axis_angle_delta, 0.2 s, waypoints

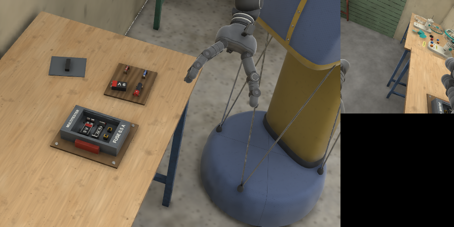R 610 252 254, 68 62 -39, 73 -63 28, 152, tips 0 -90 177, 15 88 179, -15 88 179. Base. Camera 1354 1005 1243, -42 -54 -73, -85 52 10

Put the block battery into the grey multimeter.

position: 0.7 -2.8 -1.0; rotation: 0.18 0.89 -0.41 7.2; gripper: 13.4; thumb: 0.0 1.1 0.0; index: 0.0 -1.1 0.0; middle: 0.0 -1.1 0.0
base: 0.0 0.1 -0.1
